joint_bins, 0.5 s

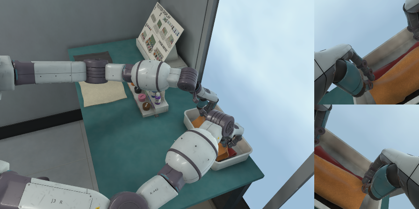R joints 98 28 -57 63 48 -65 24, 1009 -207 99, 0 0 -100, 100 9 0, 0, tips 22 49 152, 29 67 153, 6 69 153. L joints 101 12 -62 58 40 -69 38, 1008 -7 104, 0 0 -100, -100 7 0, 0, tips 24 -44 153, 37 -59 154, 6 -55 152. Torso joints 409. Base. Camera 457 -675 968, 28 65 -70, 93 -36 4

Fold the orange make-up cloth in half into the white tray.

128 118 128 106 128 139 118 0 128 128 128 128 128 128 128 128 128 128 118 129 103 128 142 118 0 128 128 128 128 128 128 128 128 128 128 128 128 128
